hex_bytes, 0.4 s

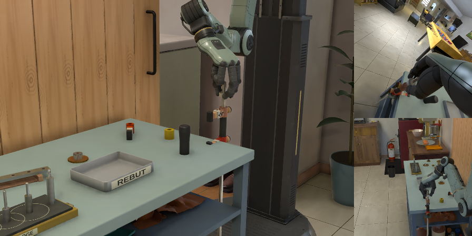R 144 334 1452, 0 100 0, 60 0 -80, 19, tips 19 34 149, 31 72 150, 9 73 150, -14 49 71. Camera 482, 0 28 96, 100 -1 0

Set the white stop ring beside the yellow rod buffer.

7FC7F55517FB7EF953F6C80C8227F68017EF7FD80080080080080B7ED
